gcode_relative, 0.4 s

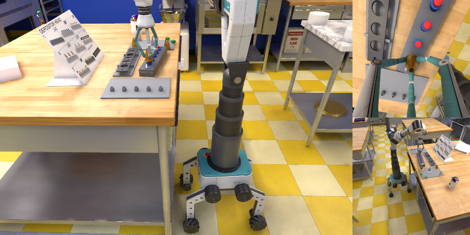R 407 -174 986, -1 0 -100, -95 32 1, 30, tips 0 -21 199, 19 11 199, -19 12 199. Base. Camera 306 1060 1438, -2 -83 -56, -100 4 -2

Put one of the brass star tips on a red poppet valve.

G91 G1 X0.4 Y-0.4 Z-18.3 A0.0 B0.0 C0.0 S15.3
M100 (thumb) 0.0 -7.0 2.2
M100 (index) 7.7 6.2 3.5
M100 (middle) -8.5 4.5 3.5
